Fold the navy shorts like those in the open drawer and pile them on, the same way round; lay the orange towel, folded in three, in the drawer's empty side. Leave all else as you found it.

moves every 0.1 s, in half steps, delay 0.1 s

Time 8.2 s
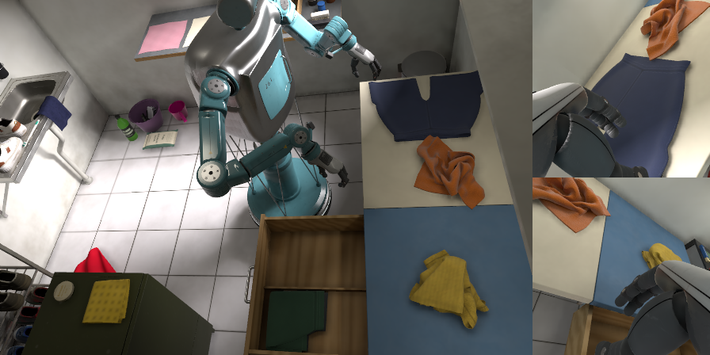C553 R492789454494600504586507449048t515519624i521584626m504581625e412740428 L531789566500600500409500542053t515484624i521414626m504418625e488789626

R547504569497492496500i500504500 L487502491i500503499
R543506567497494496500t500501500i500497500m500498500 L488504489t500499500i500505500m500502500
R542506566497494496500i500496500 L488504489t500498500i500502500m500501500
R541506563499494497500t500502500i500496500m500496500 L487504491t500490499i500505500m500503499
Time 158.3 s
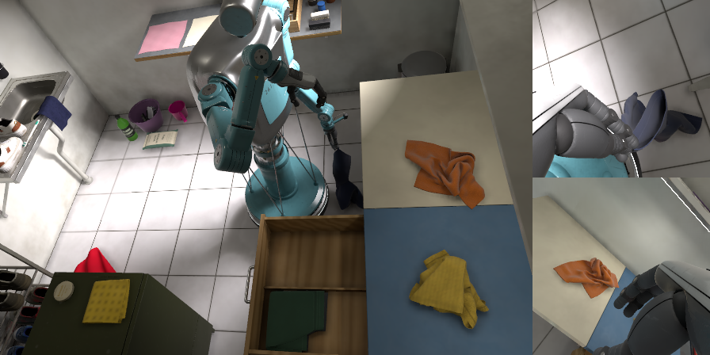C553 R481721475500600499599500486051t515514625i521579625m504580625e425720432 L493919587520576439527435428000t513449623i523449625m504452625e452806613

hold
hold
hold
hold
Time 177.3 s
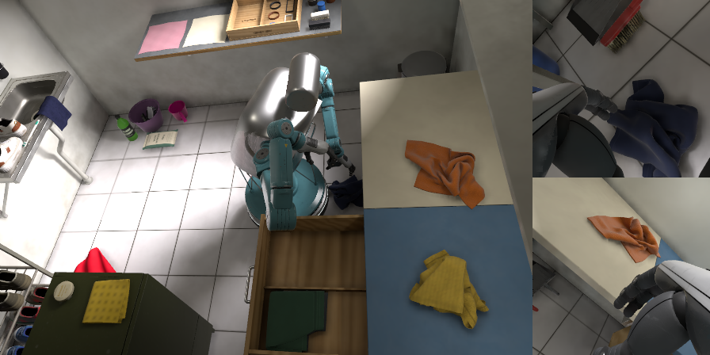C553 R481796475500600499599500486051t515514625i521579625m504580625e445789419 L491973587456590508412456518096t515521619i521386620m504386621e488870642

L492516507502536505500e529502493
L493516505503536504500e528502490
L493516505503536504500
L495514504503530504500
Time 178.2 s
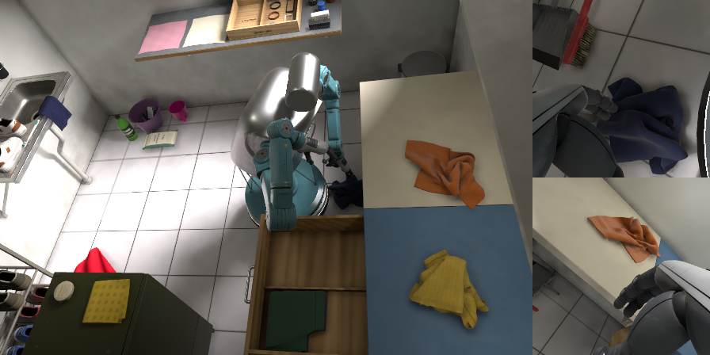C553 R481796475500600499599500486051t515514625i521579625m504580625e445789419 L489977589459588525425452545096t515521619i521386620m504386621e495871639

L497512501503530504500
L497516501504538502500
L497516501504538500500
L499514502506538501500
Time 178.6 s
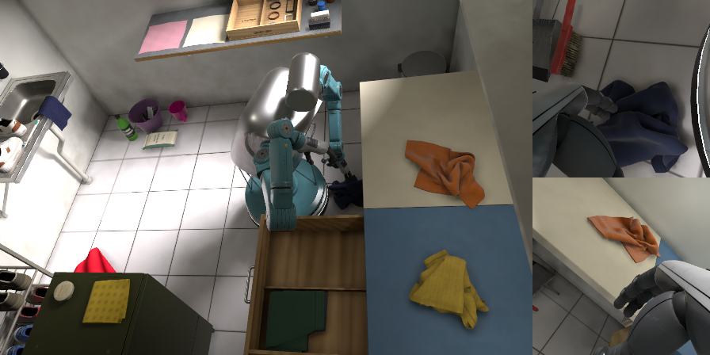C553 R481796475500600499599500486051t515514625i521579625m504580625e445789419 L489980589464586535437450559096t515521619i521386620m504386621e498872635

L497514501505536503500
L496514503505536503500
L496514503504538500500
L498514499504538500500e519508474
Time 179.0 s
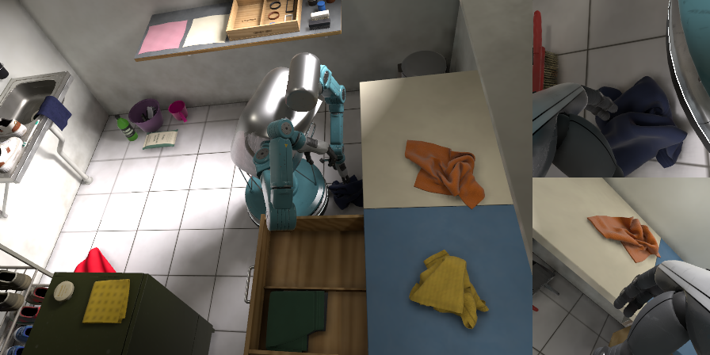C553 R481796475500600499599500486051t515514625i521579625m504580625e445789419 L488983590473584546453447570096t515521619i521386620m504386621e500873632

L497514501506536501500
L499512502506532501500
L496510500504528502500
L498510499504526502500
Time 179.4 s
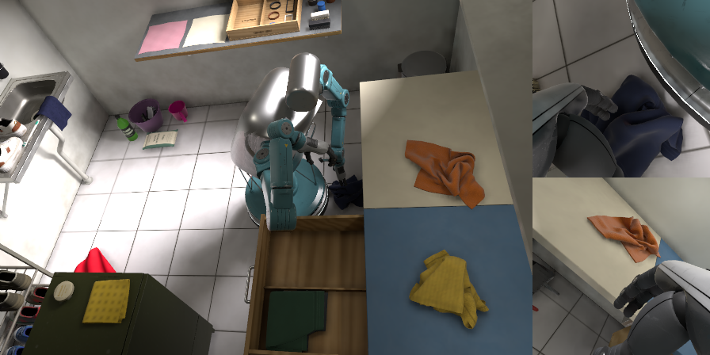C553 R481796475500600499599500486051t515514625i521579625m504580625e446789419 L488985591486582555473443578096t515521619i521386620m504386621e503875627

L497508501504522500500
hold
L500500500500504500500
hold
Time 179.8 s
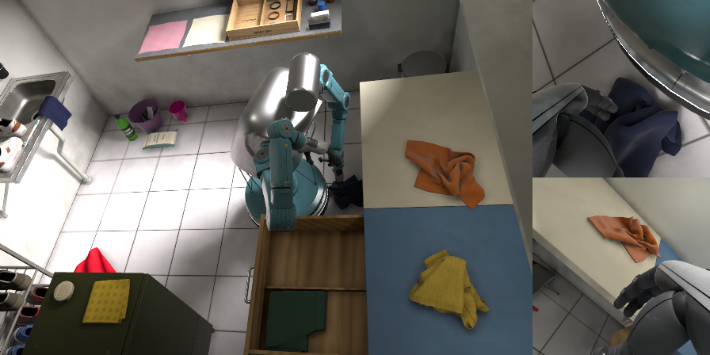C553 R481796475500600499599500486051t515514625i521579625m504580625e446789419 L488987591494581558485442580096t515521619i521386620m504386621e504876624

hold
B500499500
B501491500
B503480500
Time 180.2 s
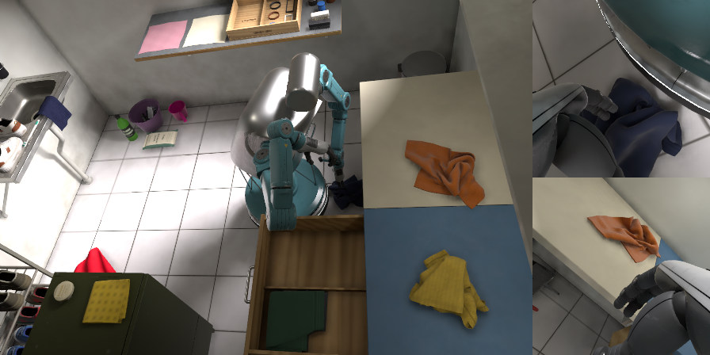C553 R481796474500600499599500486051t515514625i521579625m504580625e445789418 L488987590494581558486442580096t515521619i521386620m504386621e503876623

L501500498 B504473499
B504478499
hold
hold
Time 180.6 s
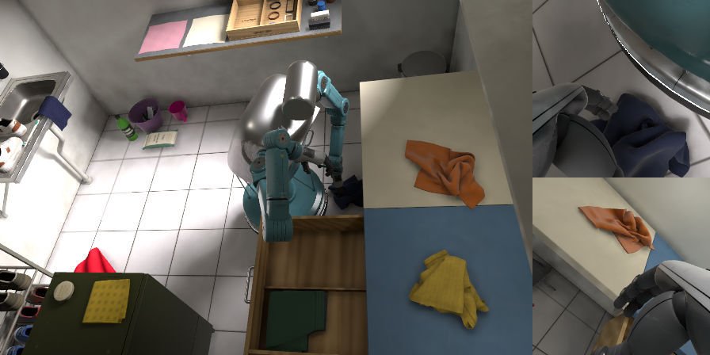C553 R478797464500600500599500486051t515514625i521579625m504580625e442789409 L485987581494581558486442580096t515521619i521386620m504386621e501876614

hold
hold
hold
L502516513501504498500i500499500m500499500
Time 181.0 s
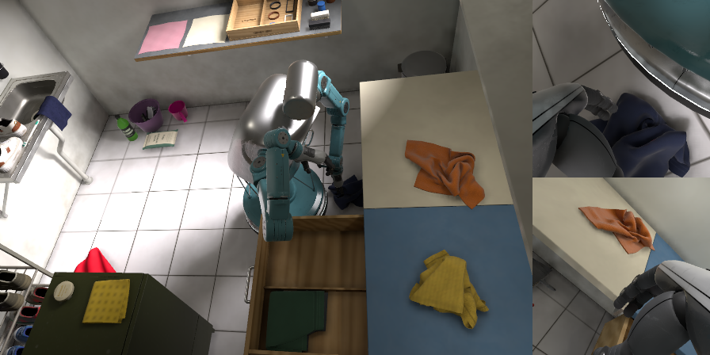C553 R478796465500600499599500486051t515514625i521579625m504580625e443789410 L486987581494581558486442580096t515521619i521386620m504386621e501876614

L503532524503506499500t500502499i500498499m500498499
L502536526503506499500t504507495i500493495m500493495
L503532524503506499500t501504498i500499499m500499499
L504530522504508500500t498504497i500495496m500495496
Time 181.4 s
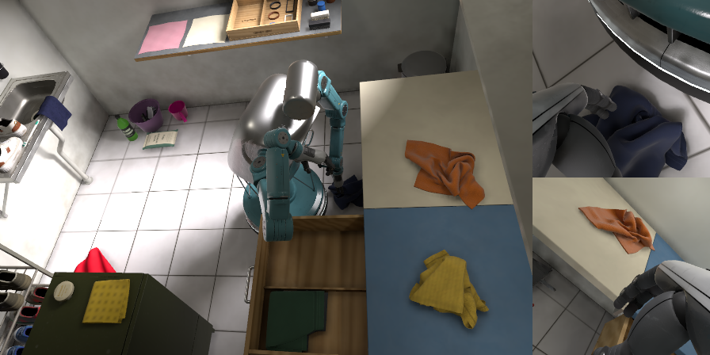C553 R478796465500600499599500486051t515514625i521579625m504580625e443789410 L487994587498580560489440579096t517526616i521382617m504381618e499878611

L503528520504506500500t498501498i500498498m500498498
L504528518503504499500t498507494i500492493m500492493
L503526520503504499500t500504497i500498498m500498498
L502524517504504500500t500506495i500493495m500493495
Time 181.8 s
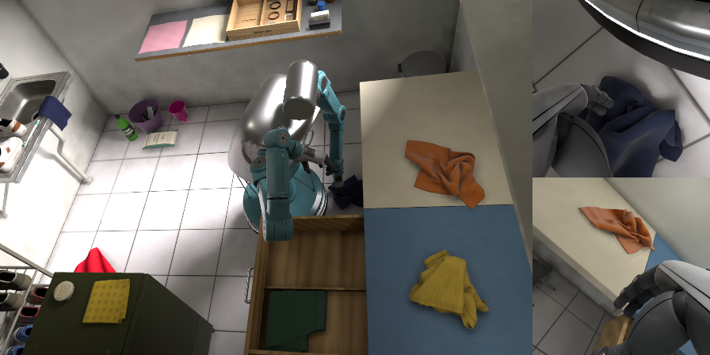C553 R478796465500600499599500486051t515514625i521579625m504580625e443789410 L487999591500578562492438578096t515531612i521377612m504376613e496880605

L501522514504504500500i500497498m500497498
L501520514t500505495i500494495m500494495
L501518514503502499500
L500516513
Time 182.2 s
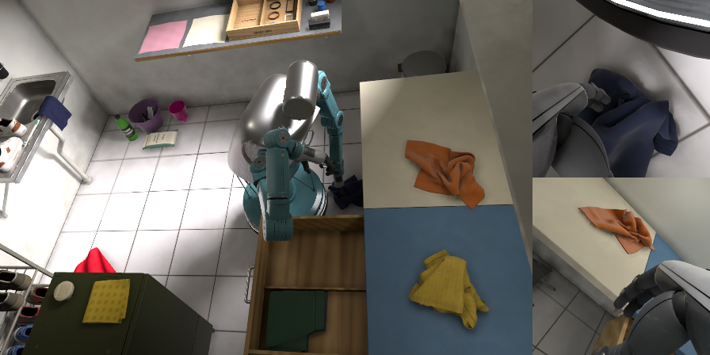C553 R478796465500600499599500486051t515514625i521579625m504580625e443789410 L488999595502576564494436576096t515535607i521372608m504371609e492882599

L499514511
L501508507
hold
hold
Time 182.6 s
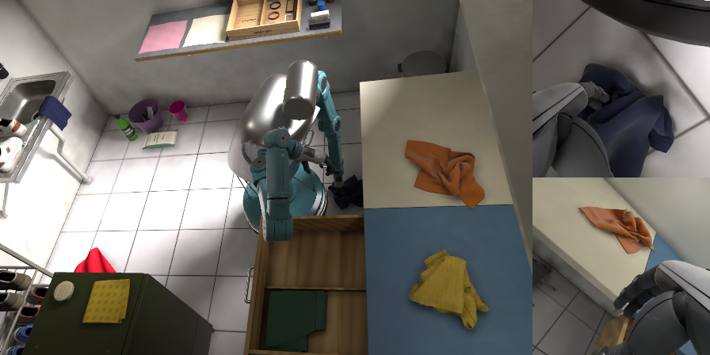C553 R478796465500600499599500486051t515514625i521579625m504580625e443789410 L488999596502576565494436576096t515536606i521371607m504370608e489883595

hold
L501502507
L500506513
L498504512
L497502510
L500500513
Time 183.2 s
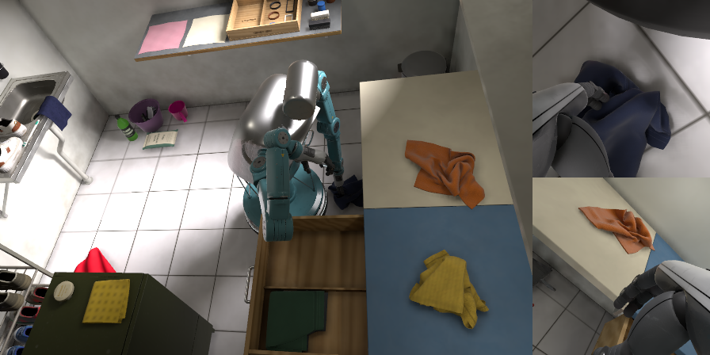C553 R478796465500600499599500486051t515514625i521579625m504580625e443789410 L488999598502576565494436576096t515536606i521371607m504370608e487883593

L499500511502500501500
L501500512
L499500506
L499500506
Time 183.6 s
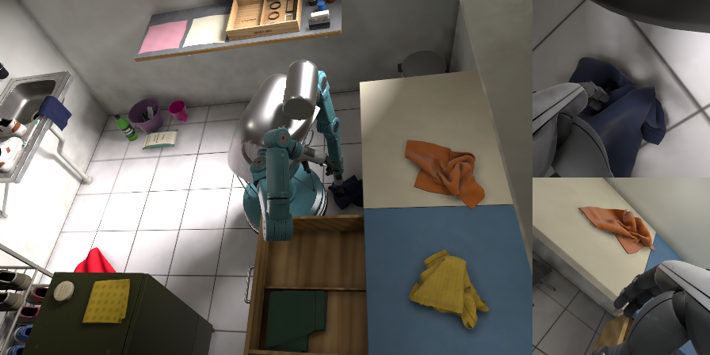C553 R478796465500600499599500486051t515514625i521579625m504580625e443789410 L488999600502576565494435576096t515536606i521371607m504370608e487883593

hold
hold
hold
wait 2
L501500503503500499500
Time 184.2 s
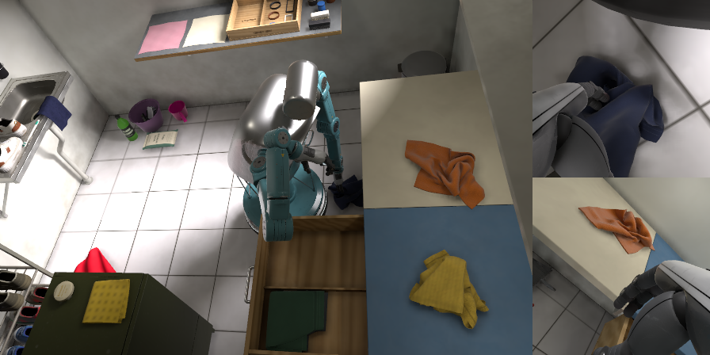C553 R478796465500600499599500486051t515514625i521579625m504580625e443789410 L487999601502576565494435576096t515536606i521371607m504370608e487883594

L502500508503502499500
L501498510503502499500
L499498511
L500500509502502501500
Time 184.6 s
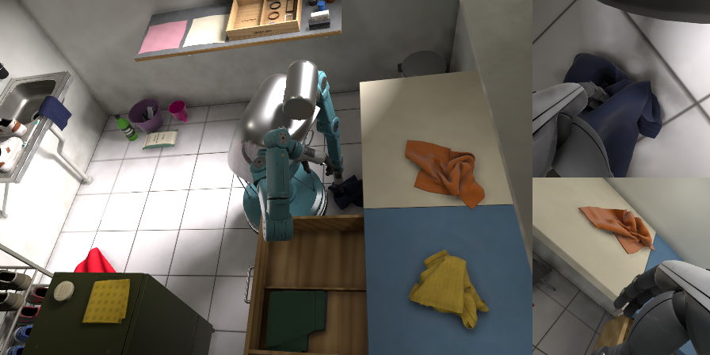C553 R478796465500600499599500486051t515514625i521579625m504580625e443789410 L488999603503575567494434575096t515536606i521371607m504370608e487883594

L501500507504502502500
L502498505
L500498509503500499500
hold
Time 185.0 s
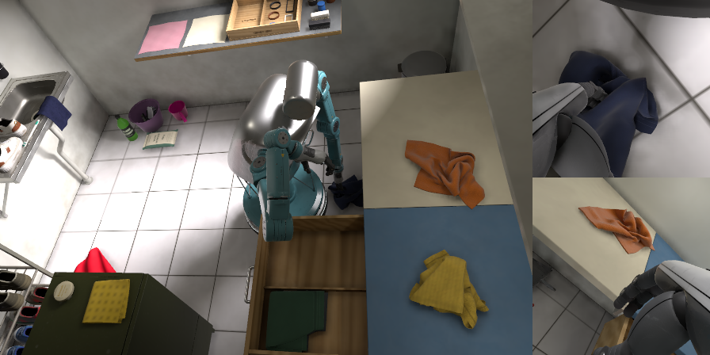C553 R478796465500600499599500486051t515514625i521579625m504580625e443789410 L488999604503573568496432573096t515536606i521371607m504370608e487883594

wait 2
Lt500499500
Lt500498501i500501500
L503502499t500494505i500504503m500502501
L502502496500502500500t500496504i500504504m500504504
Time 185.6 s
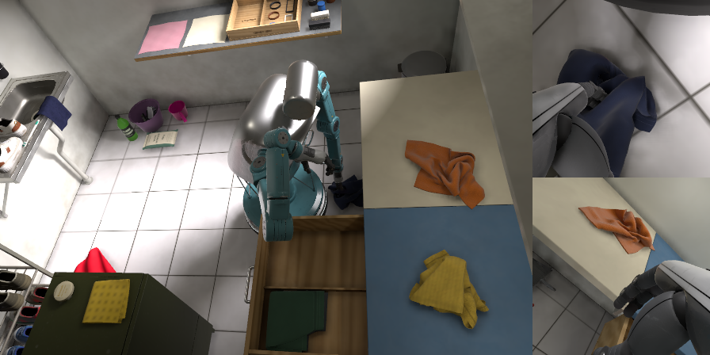C553 R478796465500600499599500486051t515514625i521579625m504580625e443789410 L488999605503573568495432573096t515534608i521372608m504370608e486883593

Lt500495503i500504502m500502501
L501500498t500501499i500500501m500501501
L501500498t500499502i500503503m500504504
L500500496i500502503m500504504
Lt500498503i500505504m500504504
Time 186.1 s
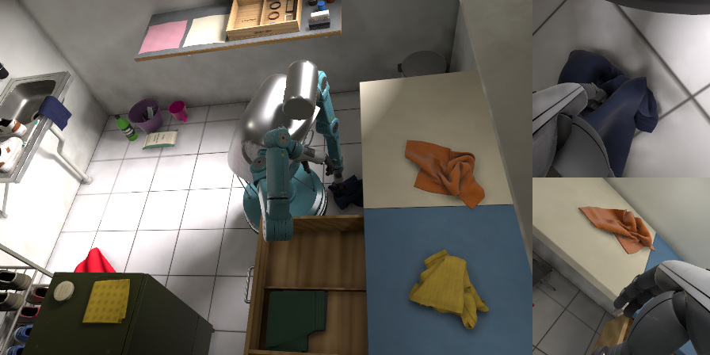C553 R478796465500600499599500486051t515514625i521579625m504580625e443789410 L488999604504573568496432573096t515531610i521374611m504373611e486883592

L499500497t500497502i500506504m500505504
L499500497497500501500t500496503i500506504m500505504
L499500497t500497502i500505504m500506504
L501500498t500496503i500504503m500506504
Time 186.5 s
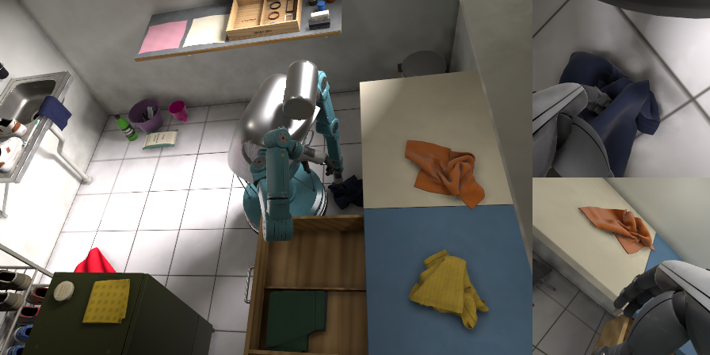C553 R478796465500600499599500486051t515514625i521579625m504580625e443789410 L488999603503574567496433574096t515527615i521382616m504380617e487883593

L499500497t500493504i500504503m500505503
L499500497t501493503i500506502m500503501
L499500497t500500499i500503501m500502501
Lt500499501i500504503m500504503
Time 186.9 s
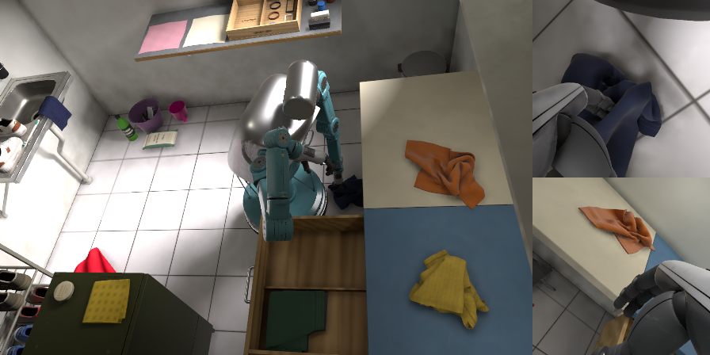C553 R478796465500600499599500486051t515514625i521579625m504580625e443789410 L488999603503574567496433574096t515520618i521388620m504386620e486883593

L500500496t500499501i500501502
Lt500495504i500504503m500505503
L500502496498500499500t500492504i500505502
Lt500490503i500512505m500507502
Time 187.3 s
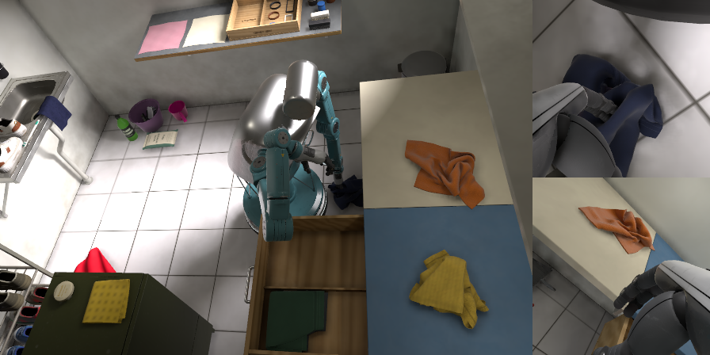C553 R478796465500600499599500486051t515514625i521579625m504580625e443789410 L488999602503574567496433574096t515519620i521390623m504390624e486883592

Lt500498501i500504502m500502501
Lt500496502i500502501m500505501
Lt500499501i501500500m500504500
Lt500495501i500504500m500506500
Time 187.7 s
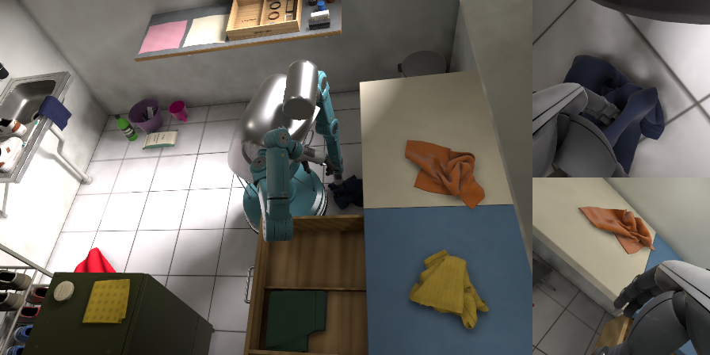C553 R478796465500600499599500486051t515514625i521579625m504580625e443789410 L488999602504574567496433575096t515513623i521396625m504394625e486883591

Lt500497501i500504500m500505500
Lt500497501i500502500
Lt500497500
Lt500497500
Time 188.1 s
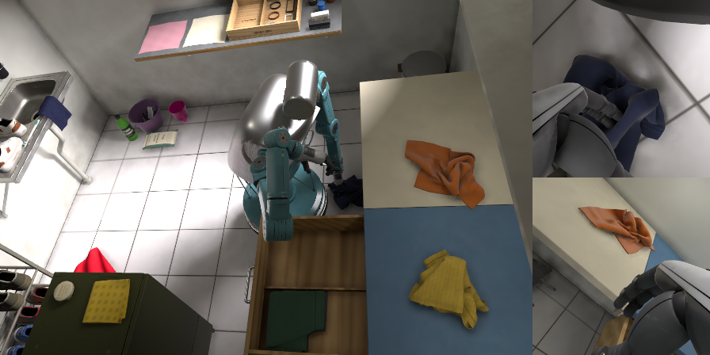C553 R478796465500600499599500486051t515514625i521579625m504580625e443789410 L488999602504574567496433575093t515509624i521401625m504401625e486883591

Lt500498500
hold
L500500500497500501500t500497500i500503500m500502500
L500500500496498500500t500494501i500504501
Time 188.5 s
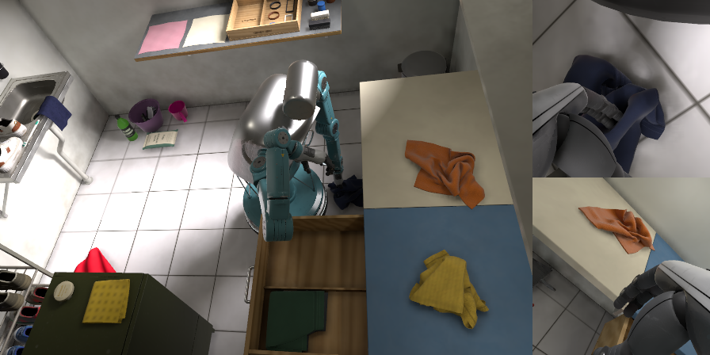C553 R478796465500600499599500486051t515514625i521579625m504580625e443789410 L488999602504575567496434575090t515506624i521401625m504401625e486883592

L502502501496498500500t500498500i500502500m500503500
L500502500496500500500t500496500i500502500
L501500498496500500500t500487501i500509501m500505500
L501500498496500500500t500497500i500503500
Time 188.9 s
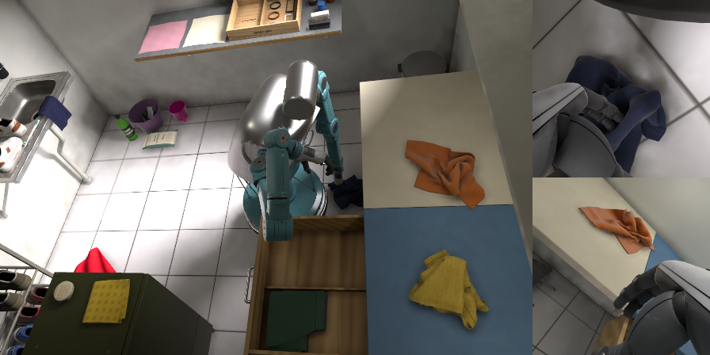C553 R478796465500600499599500486051t515514625i521579625m504580625e443789410 L488999602503577564496436577081t515501625i521405626m504404625e486883594

L500502500496500500500t500495500i500503500
L498502499t501484499i500510500m500507500
L499502497497500501500t500499499i500501499m500505500
L501500498496500500500t500501499i500501499m500505500e501500503
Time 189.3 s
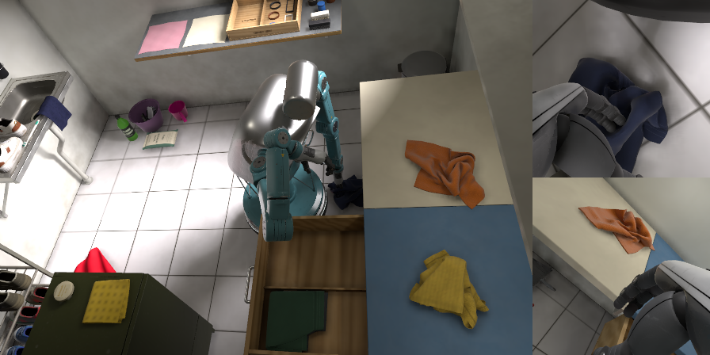C553 R478796465500600499599500486051t515514625i521579625m504580625e443789410 L488999601503578562495438578060t515488625i521414626m504410625e485883593

L501500498496500500500t500497499i500501499m500503500e502500508
L500500500496500500500t500488499i500507500m500505500e501500507
L498502499t500498500i500504500e498500504
L500502500496500498500t500498500i500503500e498500504
